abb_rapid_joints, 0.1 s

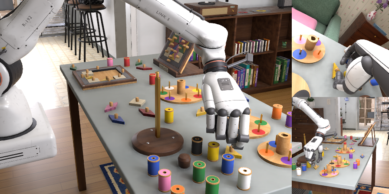R joints 22 35 88 -66 72 88, 598 -375 791, -1 -4 -100, -27 -96 4, 14, tips 24 42 155, 25 91 157, 9 62 105, -14 57 94, -30 55 85. Torso joints 382. Base. Camera 75 -1003 1246, 38 85 -37, 91 -41 -1
MoveAbsJ [22.5,35.2,88.0,-66.2,71.7,88.3], vmax, fine, tool0;
g_MoveTo 13.6;
Set_thumb [24.2,41.8,154.5];
Set_index [24.5,91.3,156.9];
Set_middle [9.1,62.1,104.8];
Set_ring [-14.1,57.4,94.0];
Set_little [-30.0,55.1,85.0];
Set_torso [381.6];
Set_base [0.0,0.0,0.0];

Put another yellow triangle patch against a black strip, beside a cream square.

MoveAbsJ [22.4,35.3,88.0,-66.3,71.7,88.4], vmax, fine, tool0;
g_MoveTo 13.1;
Set_thumb [24.2,43.3,154.5];
Set_index [24.5,89.8,156.9];
Set_middle [9.1,62.3,105.1];
Set_ring [-14.2,57.2,93.2];
Set_little [-29.5,55.0,85.1];
Set_base [0.0,0.2,0.0];
